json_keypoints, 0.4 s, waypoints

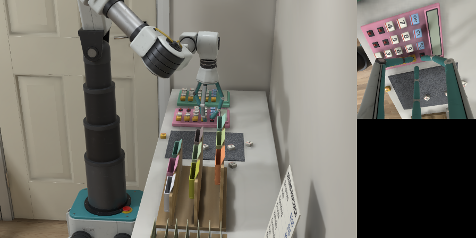R 409 -26 42, -1 3 -100, 73 -69 -3, 26, tips 0 -17 196, 18 11 199, -18 11 200. Base. Camera 465 -1842 853, -8 91 -41, 100 9 0
{"arm": {"points": [410.4, -28.9, 161.6, 392.6, -9.9, 42.2, 425.9, -41.4, 41.0], "thumb": [0.0, -16.6, 196.1], "index": [17.7, 10.6, 199.2], "middle": [-17.8, 11.0, 199.7]}, "base": [0.0, 0.0, 0.000]}

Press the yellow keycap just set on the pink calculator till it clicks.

{"arm": {"points": [411.1, -30.6, 147.3, 391.4, -10.8, 27.3, 431.2, -49.2, 27.2], "thumb": [0.0, -28.3, 202.8], "index": [20.7, 11.6, 199.2], "middle": [-19.8, 12.0, 199.7]}, "base": [0.1, 0.6, 0.000]}
